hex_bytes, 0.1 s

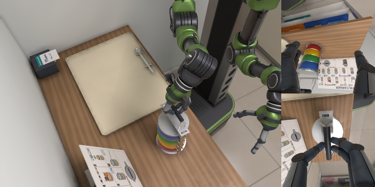R 95 851 459, 0 100 -1, 88 0 48, 11, tips 0 -15 145, 12 14 146, -12 13 147. L 364 936 404, -41 91 -8, 19 0 -98, 126, tips 0 75 145, 12 -74 147, -12 -74 147. Base. Camera 1139, -3 85 53, 100 4 0

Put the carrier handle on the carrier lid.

7F07FA8217FE8117F1FFF800800800800800800800800800800800800800800800000800800800800800800800800800800800800
